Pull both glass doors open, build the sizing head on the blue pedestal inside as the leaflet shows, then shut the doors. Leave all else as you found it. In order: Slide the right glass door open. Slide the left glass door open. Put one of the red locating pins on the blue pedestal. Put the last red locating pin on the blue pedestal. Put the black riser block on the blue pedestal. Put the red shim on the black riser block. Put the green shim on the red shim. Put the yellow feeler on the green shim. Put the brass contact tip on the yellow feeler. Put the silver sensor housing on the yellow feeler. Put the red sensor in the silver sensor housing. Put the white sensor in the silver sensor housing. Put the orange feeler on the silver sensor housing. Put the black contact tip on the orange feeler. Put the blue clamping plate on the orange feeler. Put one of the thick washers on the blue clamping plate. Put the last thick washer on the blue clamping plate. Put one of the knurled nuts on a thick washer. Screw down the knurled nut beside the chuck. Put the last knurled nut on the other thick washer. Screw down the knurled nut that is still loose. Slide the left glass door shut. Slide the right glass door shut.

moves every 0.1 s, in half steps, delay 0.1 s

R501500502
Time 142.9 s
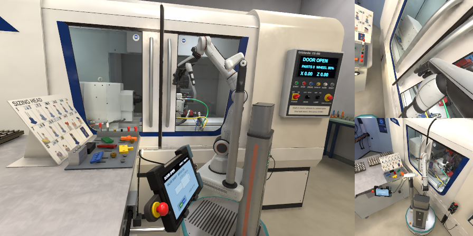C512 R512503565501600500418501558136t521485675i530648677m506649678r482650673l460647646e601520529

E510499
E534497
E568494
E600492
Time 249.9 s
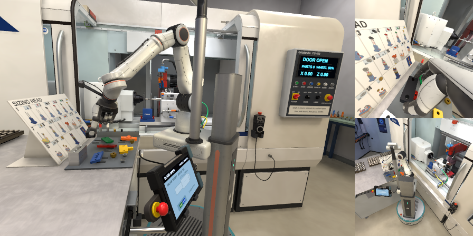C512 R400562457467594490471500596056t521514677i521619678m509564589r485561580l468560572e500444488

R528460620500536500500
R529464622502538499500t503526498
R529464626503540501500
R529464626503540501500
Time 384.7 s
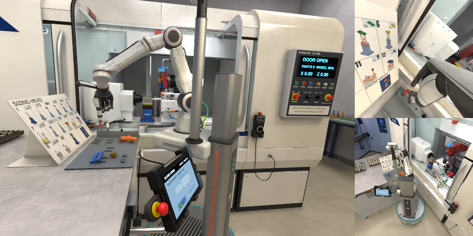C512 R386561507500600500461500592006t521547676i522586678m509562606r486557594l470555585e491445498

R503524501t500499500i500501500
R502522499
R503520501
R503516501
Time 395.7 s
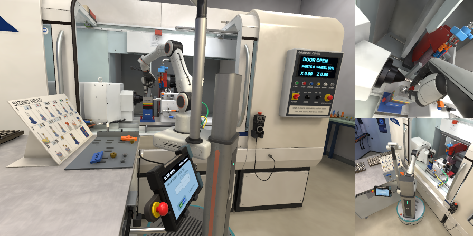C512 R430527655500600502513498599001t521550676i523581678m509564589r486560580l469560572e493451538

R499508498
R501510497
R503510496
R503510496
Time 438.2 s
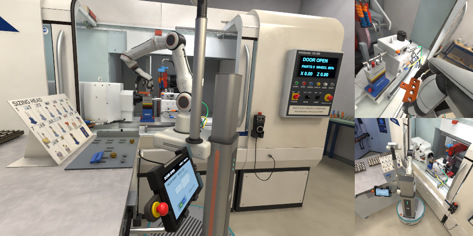C512 R435522607493597523596501527057t521513677i521618678m509564589r486560579l469560572e496444519

R504480621504520500500
R500494612504514500500
R495506594503508501500
R494512574
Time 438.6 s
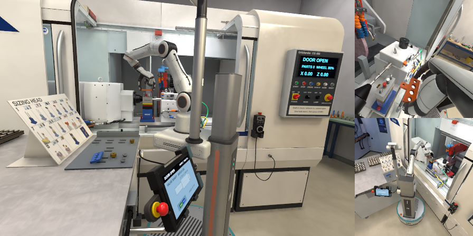C512 R436518629496597524599501514057t521513677i521618678m509564589r486560579l469560572e484453535

R496512551
R497508535504498500500
R499502516
R500498504
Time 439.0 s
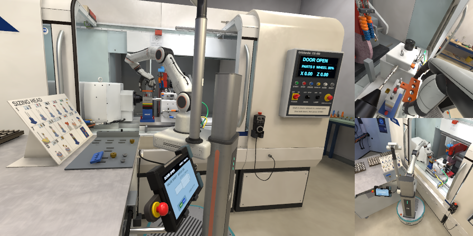C512 R435521642496597525599500513057t521513677i521618678m509564589r486560579l469560572e479461544

hold
hold
hold
hold
R501498497
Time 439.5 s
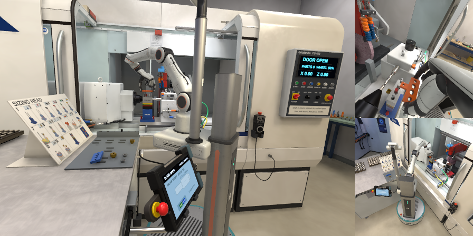C512 R435521643496597525599501513057t521513677i521618678m509564589r486560579l469560572e479461544

R502498495
hold
hold
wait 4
R499498512
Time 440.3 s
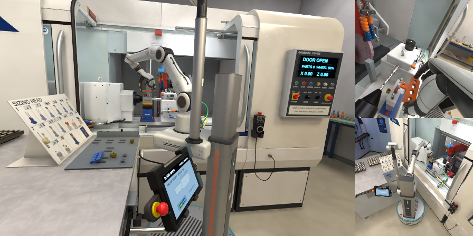C512 R435521642496597526599501513057t521513677i521618678m509564589r486560579l469560572e479460544

R498498528
R497500544
R495502549503500501500
R495504545
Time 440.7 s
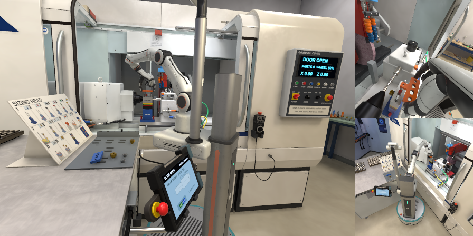C512 R434521646496597525599500513057t521513677i521618678m509564589r486560579l469560572e476465548

R497504535
R498506519
R500506504
R502502499
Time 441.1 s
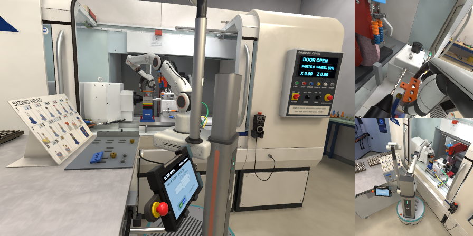C512 R433523656496597526599501513057t521513677i521618678m509564589r486560579l469560572e473471554

R501498497503500501500
hold
hold
hold
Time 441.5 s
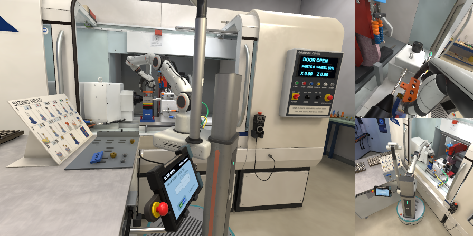C512 R433524656496596527599501513057t521513677i521618678m509564589r486560579l469560572e473471553

R504502498
R504508498
R502510499
R501508497
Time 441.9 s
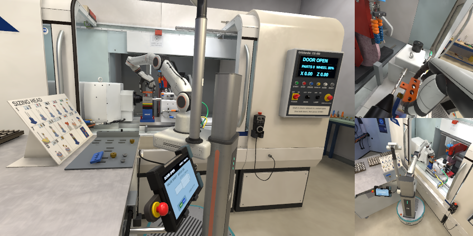C512 R433525656496596527599501513057t521513677i521618678m509564589r486560579l469560572e473471553

R501508497
R503508496
R503510496
R502508499
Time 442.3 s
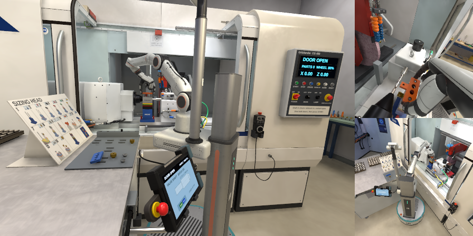C512 R433528656496596527599501513057t521513677i521618678m509564589r486560579l469560572e474470553

R502508499
R502508499
R501508497
R501508497
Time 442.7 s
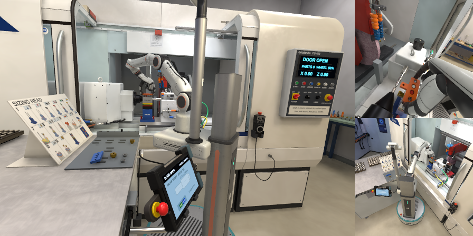C512 R433530656496596527599501513057t521513677i521618678m509564589r486560579l469560572e474470553

R501510497
R504510498
R502508499
R502506499
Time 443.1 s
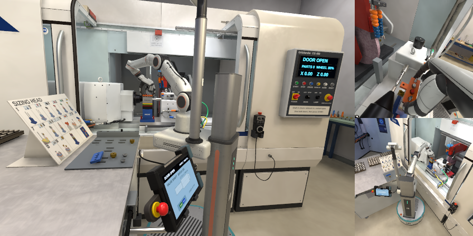C512 R433533656496596527599501513057t521513677i521618678m509564589r486560579l469560572e474470553

R501506497
R501506497
hold
hold
